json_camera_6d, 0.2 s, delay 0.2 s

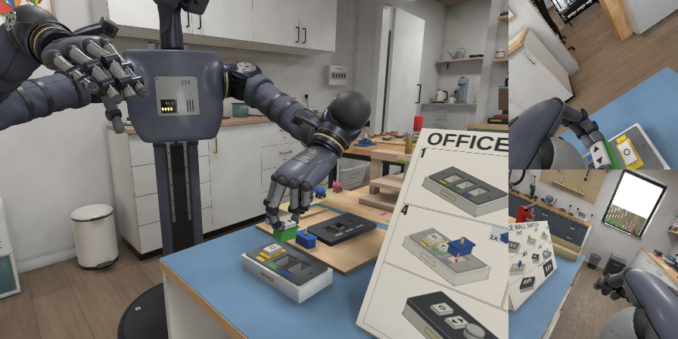R -173 -80 421, 51 86 7, 54 -26 -80, 96, tips 15 -12 123, 21 106 124, 4 106 125, -13 107 122, -28 104 102. L 57 88 551, -11 96 27, 78 -8 63, 27, tips 15 -24 124, 23 -67 125, 6 -67 125, -10 -43 56, -22 -42 51. Base. Camera 315, -2 -97 -23
{"right": {"position": [-0.173, -0.080, 0.421], "rotation": [0.672, -0.443, 0.593, 0.539, -0.257, -0.802], "gripper": 0.096, "thumb": [0.015, -0.012, 0.123], "index": [0.021, 0.106, 0.124], "middle": [0.004, 0.106, 0.125], "ring": [-0.013, 0.107, 0.122], "little": [-0.028, 0.104, 0.102]}, "left": {"position": [0.057, 0.088, 0.551], "rotation": [-0.621, -0.276, 0.733, 0.776, -0.084, 0.626], "gripper": 0.027, "thumb": [0.015, -0.024, 0.124], "index": [0.023, -0.067, 0.125], "middle": [0.006, -0.067, 0.125], "ring": [-0.010, -0.043, 0.056], "little": [-0.022, -0.042, 0.051]}, "base": [0.000, 0.000, 0.000]}

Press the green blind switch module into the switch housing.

{"right": {"position": [-0.173, -0.081, 0.421], "rotation": [0.672, -0.443, 0.594, 0.539, -0.258, -0.802], "gripper": 0.096, "thumb": [0.015, -0.012, 0.123], "index": [0.021, 0.106, 0.124], "middle": [0.004, 0.106, 0.125], "ring": [-0.013, 0.107, 0.122], "little": [-0.028, 0.104, 0.102]}, "left": {"position": [0.056, 0.108, 0.544], "rotation": [-0.625, -0.275, 0.730, 0.772, -0.079, 0.631], "gripper": 0.012, "thumb": [0.016, -0.038, 0.121], "index": [0.023, -0.059, 0.123], "middle": [0.006, -0.060, 0.123], "ring": [-0.010, -0.043, 0.056], "little": [-0.022, -0.042, 0.051]}, "base": [0.000, 0.000, 0.000]}
